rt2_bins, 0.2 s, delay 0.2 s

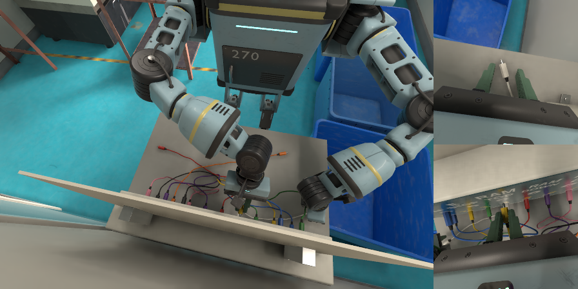R 579 21 163, 43 0 -90, 0 -100 0, 13. L 515 297 27, 2 44 -90, 100 -6 -1, 41. Base. Camera 675 -13 765, -42 -12 -90, -21 98 -3

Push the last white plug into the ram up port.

0 134 128 128 128 128 128 254 128 128 126 128 128 128 253 128 128 128
